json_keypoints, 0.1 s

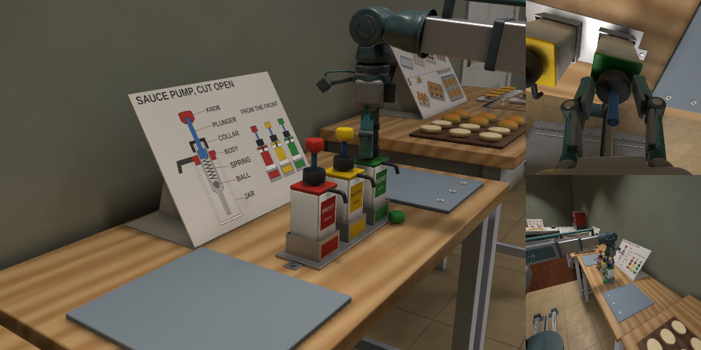R 696 13 151, -1 0 -100, 26 -97 0, 46. Base. Camera 225 993 425, 57 -77 -29, -80 -59 -1
{"arm": {"points": [697.1, 13.2, 271.2, 687.1, 45.0, 151.4, 704.3, -18.4, 151.1]}, "base": [0.0, 0.0, 0.000]}

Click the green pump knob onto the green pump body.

{"arm": {"points": [697.1, 13.3, 278.2, 687.1, 45.1, 158.4, 704.3, -18.4, 158.1]}}
